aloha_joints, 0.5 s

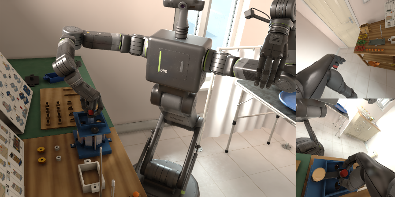R joints 105 52 -104 88 132 -74 -76, 458 -218 173, 0 -1 -100, -25 97 -1, 30, tips 15 24 124, 24 69 125, 6 69 125, -10 40 62, -22 40 56. L joints 111 62 -48 91 81 -115 24, 421 396 477, 0 0 -100, -100 0 0, 96, tips 15 12 123, 21 -106 124, 4 -106 125, -13 -107 122, -28 -104 102. Torso joints 274. Base. Camera 1345 381 816, -82 -32 -47, -40 91 8
[1.938, 1.077, -0.837, 1.590, 1.406, -2.006, 0.418, 1.00, 0.015, 0.012, 0.123, 0.021, -0.106, 0.124, 0.004, -0.106, 0.125, -0.013, -0.107, 0.122, -0.028, -0.104, 0.102, 1.825, 0.909, -1.813, 1.539, 2.309, -1.299, -1.321, 0.31, 0.015, 0.024, 0.124, 0.024, 0.069, 0.125, 0.006, 0.069, 0.125, -0.010, 0.040, 0.062, -0.022, 0.040, 0.056, 0.274, 0.000, 0.000, 0.000]

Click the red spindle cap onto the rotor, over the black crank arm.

[1.938, 1.077, -0.837, 1.590, 1.406, -2.006, 0.418, 1.00, 0.015, 0.012, 0.123, 0.021, -0.106, 0.124, 0.004, -0.106, 0.125, -0.013, -0.107, 0.122, -0.028, -0.104, 0.102, 1.848, 0.908, -1.796, 1.536, 2.316, -1.328, -1.301, 0.31, 0.015, 0.024, 0.124, 0.024, 0.070, 0.125, 0.006, 0.070, 0.125, -0.010, 0.040, 0.066, -0.021, 0.039, 0.060, 0.274, 0.000, 0.000, 0.000]
